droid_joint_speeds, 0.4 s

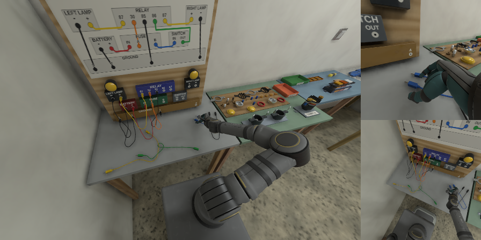R joints 85 62 67 122 -149 27 149, 535 -132 38, 50 45 -74, 67 -74 0, 30, tips 12 10 104, 12 69 105, 5 37 62. Torso joints 518. Base. Head -15 48. Camera 15 138 669, 65 -17 -74, -26 -97 0

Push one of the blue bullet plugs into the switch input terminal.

[-0.12, 0.18, -0.01, -0.15, 0.04, 0.06, -0.15, 0.74, 0.002, 0.015, 0.001, 0.000, -0.017, 0.000, 0.000, 0.000, 0.000, 0.001, 0.000, 0.000, 0.000, 0.00, 0.00]
